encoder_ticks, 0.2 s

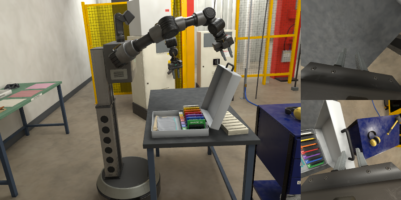R joints 121 22 -120 48 -65 33 31, 748 -301 451, 41 21 -89, 91 0 42, 31. L joints 111 23 -110 121 -71 6 111, 461 159 242, 8 0 -100, -96 -26 -8, 28. Torso joints 792. Base. Camera 340 -1725 662, -6 95 -31, 100 4 -6
3419,2297,681,2589,1305,2424,2401,31,3311,2310,798,3426,1238,2118,3316,28,792,0,0,2048

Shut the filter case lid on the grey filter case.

3410,2293,680,2581,1311,2423,2401,27,3311,2310,798,3426,1238,2118,3315,28,792,0,0,2048
